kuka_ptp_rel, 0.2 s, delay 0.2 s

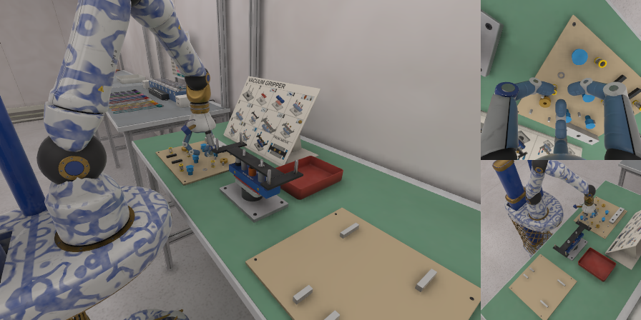R joints 1 20 31 118 -14 46 -57, 409 162 918, -1 -1 -100, -8 100 -1, 24, tips 0 -20 132, 17 10 132, -17 10 132. Torso joints 505. Base. Camera 92 -544 1269, 49 75 -44, 83 -56 -1

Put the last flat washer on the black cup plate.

PTP_REL {A1 -0.18, A2 0.16, A3 -0.08, A4 0.06, A5 -0.14, A6 -0.19, A7 0.22}
GRIP(23.5)
